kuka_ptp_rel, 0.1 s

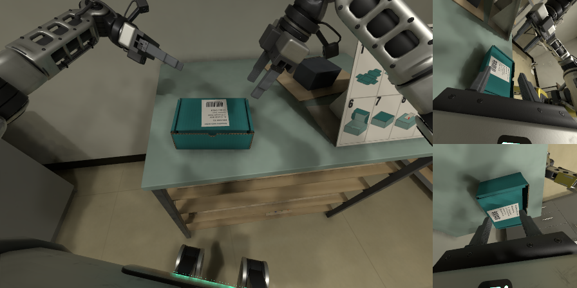R joints 79 18 -56 79 90 -98 138, 492 -16 172, -7 42 -90, -98 -17 -1, 60. L joints 76 45 -64 60 -41 89 -45, 532 195 186, -10 -91 -41, -83 -15 53, 60. Torso joints 348. Base. Head 10 51. Camera 115 13 395, 62 11 -78, 17 -98 0

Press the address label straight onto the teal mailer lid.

R: PTP_REL {A1 -0.03, A2 0.18, A3 0.08, A4 0.18, A5 0.07, A6 -0.08, A7 0.01}
